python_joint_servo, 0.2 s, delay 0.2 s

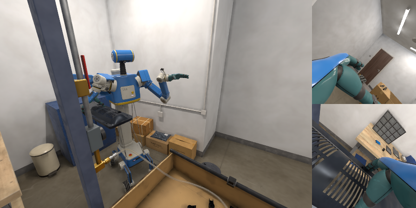R joints 72 107 -61 133 87 -105 124, 390 -404 208, -5 14 -99, 12 -98 -14, 96, tips 16 -23 117, 21 111 121, 4 113 122. L joints 35 32 -4 131 -13 -84 120, 618 254 395, 96 -29 -3, -30 -95 -8, 96, tips 15 12 123, 21 -106 124, 4 -106 125. Torso joints 635. Base. Camera 1362 -572 552, -76 56 -33, 61 80 -3
right.servo_j([1.262, 1.865, -1.061, 2.317, 1.525, -1.837, 2.169])
right.gripper.move(0.096)
right.move_thumb(0.016, -0.023, 0.117)
right.move_index(0.021, 0.111, 0.121)
right.move_middle(0.004, 0.113, 0.122)
left.servo_j([0.613, 0.565, -0.076, 2.279, -0.220, -1.462, 2.087])
left.gripper.move(0.096)
left.move_thumb(0.015, 0.012, 0.123)
left.move_index(0.021, -0.106, 0.124)
left.move_middle(0.004, -0.106, 0.125)
torso.move(0.635)
base.move(0.000, 0.000, 0.000)

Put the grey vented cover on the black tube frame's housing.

right.servo_j([1.261, 1.880, -1.060, 2.323, 1.530, -1.829, 2.164])
right.move_thumb(0.015, -0.003, 0.123)
right.move_index(0.020, 0.095, 0.126)
right.move_middle(0.004, 0.099, 0.125)
left.servo_j([0.615, 0.565, -0.079, 2.288, -0.221, -1.470, 2.085])
base.move(0.071, 0.090, 0.166)
